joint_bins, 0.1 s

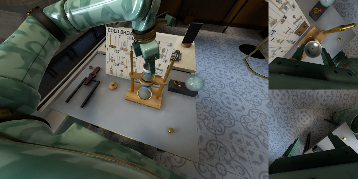R joints 145 71 -119 99 -118 123 -80, 477 -432 277, -1 -1 -100, -90 44 1, 98. L joints 106 34 -76 115 126 -109 60, 482 77 251, 14 -22 -97, -82 -57 0, 56. Torso joints 210. Base. Head 22 57. Camera 190 27 510, 51 21 -84, 38 -92 0

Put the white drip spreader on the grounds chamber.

128 128 128 128 128 128 128 226 127 128 128 129 127 129 128 108 128 128 128 128 128 128
